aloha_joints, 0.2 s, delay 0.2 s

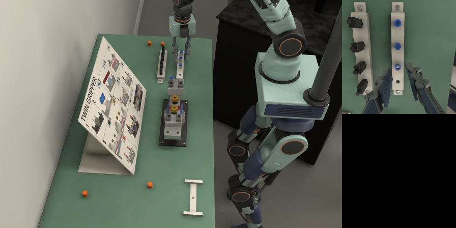R joints -1 32 -34 120 29 37 21, 395 -190 79, -1 0 -100, -96 -27 1, 30. Torso joints 418. Base. Camera 360 1154 1144, 4 -69 -73, -100 -7 1
[-0.021, 0.559, -0.594, 2.092, 0.512, 0.645, 0.373, 0.21, 0.418, 0.000, 0.000, 0.000]

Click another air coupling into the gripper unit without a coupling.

[-0.015, 0.573, -0.581, 2.091, 0.524, 0.627, 0.367, 0.22, 0.417, 0.000, 0.000, 0.000]
